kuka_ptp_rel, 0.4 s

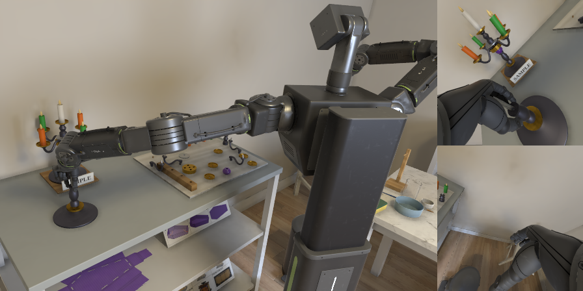R joints -9 128 16 118 99 -47 46, 482 -300 1184, 0 0 -100, 100 0 0, 81, tips 13 -10 103, 18 89 104, 3 90 105, -11 90 102, -24 88 86. L joints 95 113 -116 58 126 -43 -45, 195 778 937, -3 -1 -100, -90 -43 3, 27, tips 14 -20 105, 21 -60 106, 5 -58 106, -9 -35 48, -18 -34 43. Torso joints 769. Base. Camera -803 595 1543, 87 -25 -42, -24 -97 9

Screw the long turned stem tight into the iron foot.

R: PTP_REL {A1 -0.06, A2 0.09, A3 0.06, A4 0.00, A5 0.01, A6 0.02, A7 0.08}
L: PTP_REL {A1 -38.31, A2 -2.06, A3 16.54, A4 11.32, A5 -33.48, A6 12.87, A7 74.47}
L: GRIP(30.2)
L: SET_thumb({thumb_x 0.0, thumb_y -0.5, thumb_z -1.0})
L: SET_index({index_x -0.9, index_y 0.3, index_z -0.2})
L: SET_ring({ring_x 0.2, ring_y 0.2, ring_z 2.1})
L: SET_little({little_x -0.4, little_y 0.0, little_z 1.2})
